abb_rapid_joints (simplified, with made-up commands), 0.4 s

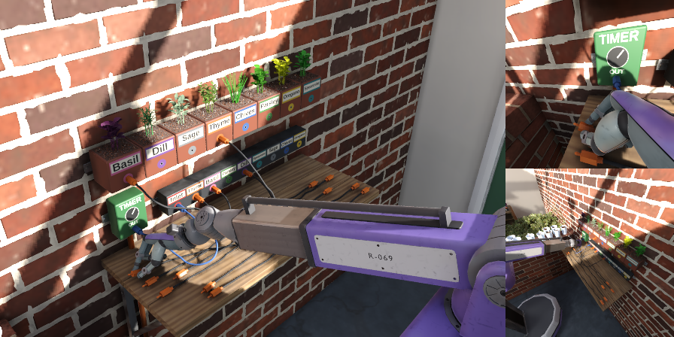R joints -8 71 162 50 -31 -4, 775 226 25, 5 69 -72, 99 -11 -3, 0, tips 14 38 122, 16 62 122, 7 32 70, -8 28 65, -17 31 57. Torso joints 709. Base. Camera -41 696 878, 58 -62 -53, -73 -68 0
MoveAbsJ [-8.3,71.2,162.0,49.8,-31.0,-4.1], v10, fine, tool0;
g_MoveTo 0.0;
Set_thumb [14.5,38.3,122.2];
Set_index [16.3,61.8,122.1];
Set_middle [6.6,32.3,69.9];
Set_ring [-7.6,28.3,64.5];
Set_little [-16.6,30.9,56.7];
Set_torso [709.1];
Set_base [0.0,0.0,0.0];

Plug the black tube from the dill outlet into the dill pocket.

MoveAbsJ [-8.2,71.3,162.8,49.7,-31.4,-4.2], v10, fine, tool0;
Set_thumb [16.7,53.9,116.2];
Set_index [18.3,47.2,117.9];
Set_middle [6.6,32.2,69.7];
Set_ring [-7.9,28.2,63.6];
Set_little [-15.9,31.1,58.0];
Set_base [0.1,0.0,0.0];
